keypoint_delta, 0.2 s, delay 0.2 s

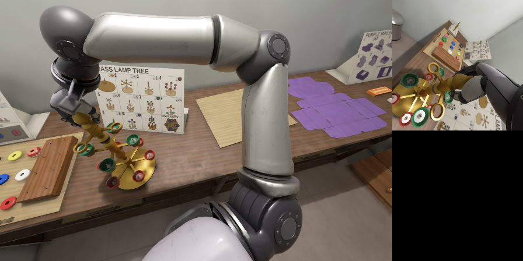R -265 251 207, 1 100 0, -100 1 4, 18, tips 6 25 103, 21 57 105, 5 53 104, -8 34 51. Base. Head -31 54. Camera 555, 0 81 59, 100 0 0

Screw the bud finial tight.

R502499497482500495513500505t512506499i498495499m499500500r500500497 B500500500
